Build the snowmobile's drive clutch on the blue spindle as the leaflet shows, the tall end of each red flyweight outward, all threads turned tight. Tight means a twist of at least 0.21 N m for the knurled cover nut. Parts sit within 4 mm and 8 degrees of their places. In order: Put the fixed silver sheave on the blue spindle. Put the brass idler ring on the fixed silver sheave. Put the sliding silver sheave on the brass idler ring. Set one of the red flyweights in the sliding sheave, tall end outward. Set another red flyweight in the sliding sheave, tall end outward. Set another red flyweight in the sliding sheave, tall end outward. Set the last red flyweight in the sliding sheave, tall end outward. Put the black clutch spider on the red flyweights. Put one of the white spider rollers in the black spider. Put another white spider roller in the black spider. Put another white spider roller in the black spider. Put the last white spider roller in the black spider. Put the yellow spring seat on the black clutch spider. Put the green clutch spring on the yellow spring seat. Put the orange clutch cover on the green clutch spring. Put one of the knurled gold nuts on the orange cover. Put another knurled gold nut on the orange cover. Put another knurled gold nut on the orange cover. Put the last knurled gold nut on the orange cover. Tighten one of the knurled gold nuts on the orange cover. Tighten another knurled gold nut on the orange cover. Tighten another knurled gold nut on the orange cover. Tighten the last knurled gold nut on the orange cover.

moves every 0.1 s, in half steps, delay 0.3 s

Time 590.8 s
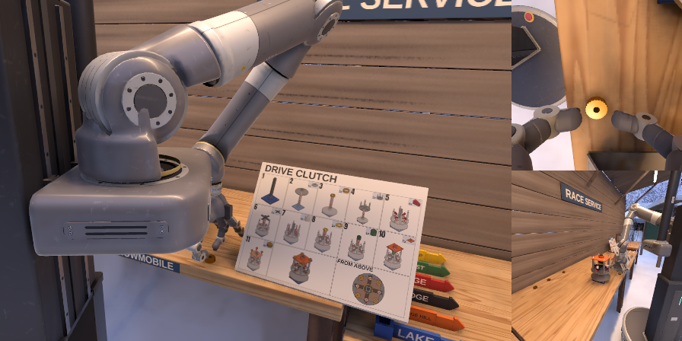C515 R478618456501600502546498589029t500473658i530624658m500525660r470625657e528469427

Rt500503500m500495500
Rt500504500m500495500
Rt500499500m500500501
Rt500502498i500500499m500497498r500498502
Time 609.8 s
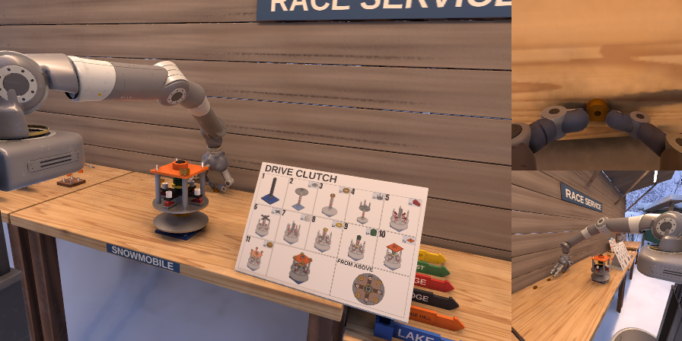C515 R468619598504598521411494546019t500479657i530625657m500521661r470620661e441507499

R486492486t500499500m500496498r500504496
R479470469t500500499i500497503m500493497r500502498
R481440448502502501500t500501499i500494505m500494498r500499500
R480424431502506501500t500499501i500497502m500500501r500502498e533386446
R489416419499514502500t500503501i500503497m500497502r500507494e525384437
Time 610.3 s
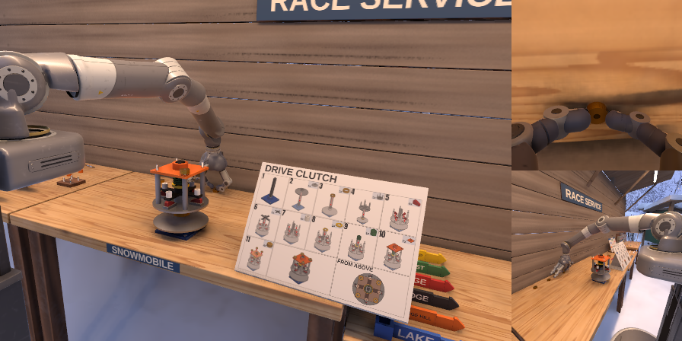C515 R465616595504598521411494545015t500480657i530624658m500518659r470619662e444500496

R500410413497520501500t500504501e515384431
R512406404497522501500t500505500m500496500
R519408401499524502500t500505500m500495500
R524414398499526502500t500504500m500495500
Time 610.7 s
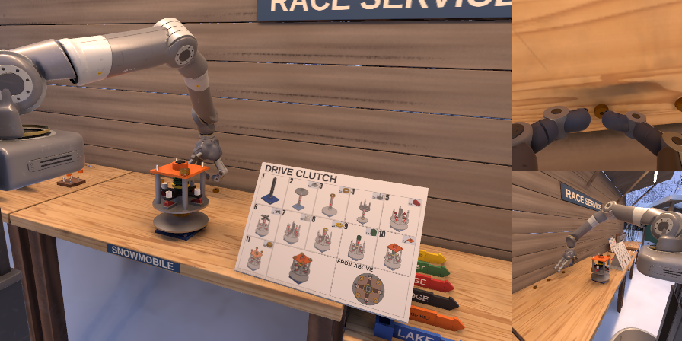C515 R463598578506597522416494554009t500482658i530623658m500514660r470621660e449474483

R525418396497526501500t500504500m500495500
R524422394497526501500t500504500m500496500
R523426389497528501500t500501500m500499500
R517434383497530503500t500501499i500498502m500496498r500499500
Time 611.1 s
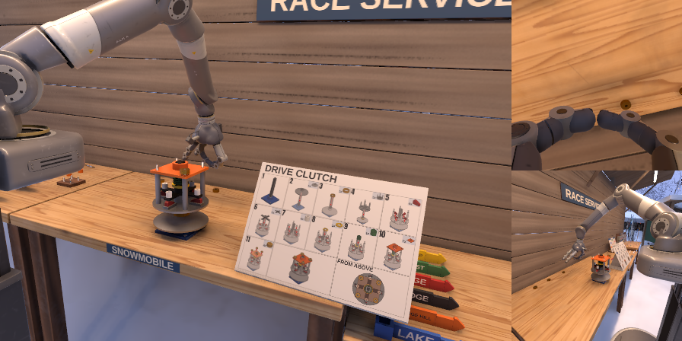C515 R469577553511597520429493570000t500488658i530625657m500509660r470624658e447451465

R508442379499532502500t500502499i500494505r500497502e456430416
R494454381499530502500i500493506r500496503
R479468384497522501500t500502499i500492506r500499501
R471490411497512501500i500492506r500501499
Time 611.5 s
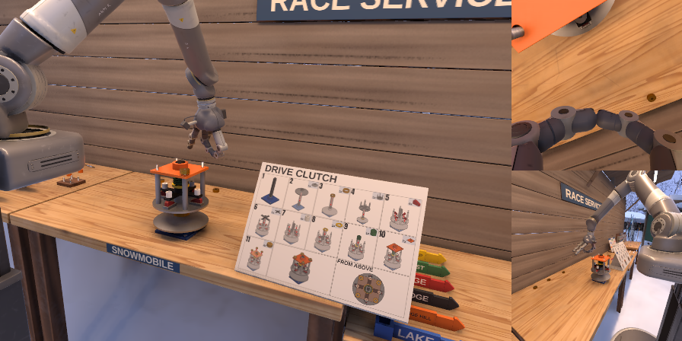C515 R472564530514597518445493583000t500488658i530622659m500508660r470619662e438433446

R467510445
R477514475i500496503r500501499
R491508490
Ri500498501
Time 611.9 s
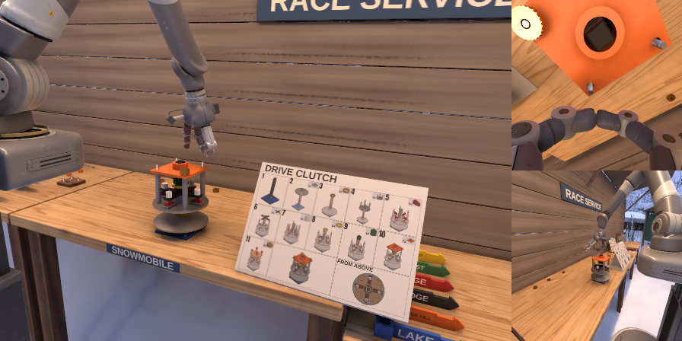C515 R466561510516597516454493589000t500488658i530613666m500508660r470614666e428424436

hold
R501498503t500501499r500505496
R510492512t500498499i500502499m500501499
R525484526t500489502i500508494m500510500r500509493
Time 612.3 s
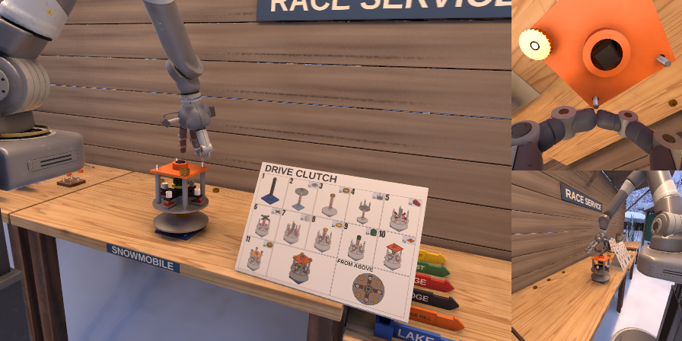C515 R465562509515598516454493589000t500488658i530610668m500508660r470613666e427423436

R533490557500496500500t500485500i500512491m500519500r500509492
R530506592500492500500t500483500i500512491m500519500r500509492
R522526615500484500500t500489500m500512500r500505496
R509540620500474500500t500494500r500505496e562568569
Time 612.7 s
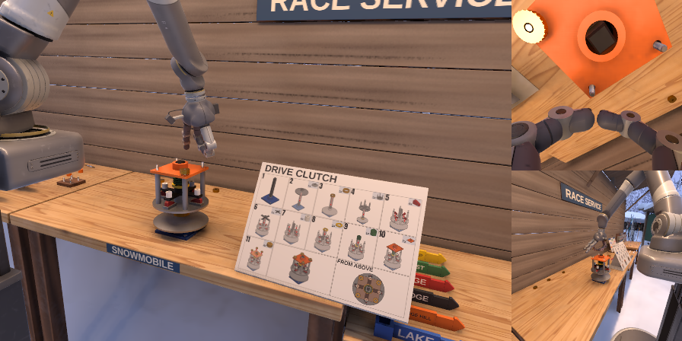C515 R469560516515598516453493588013t500480659i530617663m500517660r470619662e431426438

R497548618501470498500e554574575
R487556617501472498500t500499500e539574580
R480564614503474499500r500502498e529578585
R477570611503476499500e519582583
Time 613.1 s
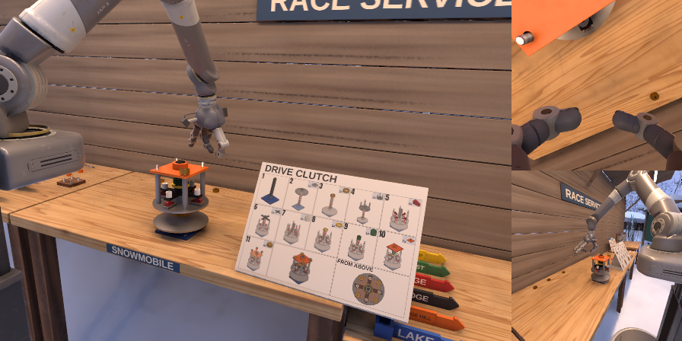C515 R472568541511598517439493579035t500470658i530625657m500528660r470623658e444441454

R476574606503476499500e512588583
R476578602503476499500e507592581
R479584599503476497500e501600579
R486588597503478497500
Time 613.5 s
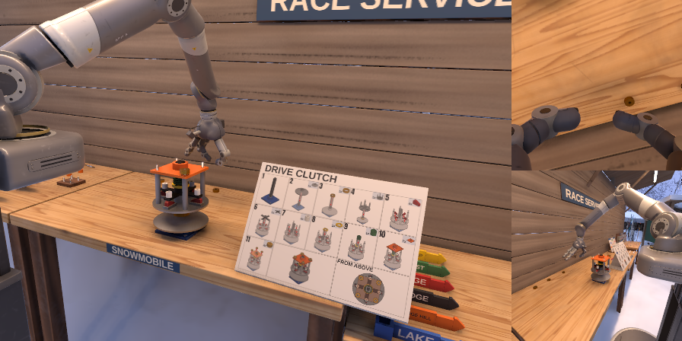C515 R467583566508598519425493566036t500469658i530625657m500529660r470623659e449460473

R495586590503480499500
R506582583503484499500
R513572569503490499500
R516556549
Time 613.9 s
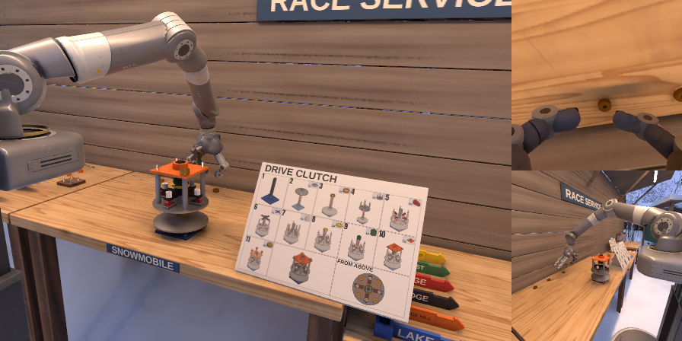C515 R464602587505598520415493552036t500469658i530625657m500529660r470623659e447484490

R515534529503498497500
R509512512
R503500503
hold
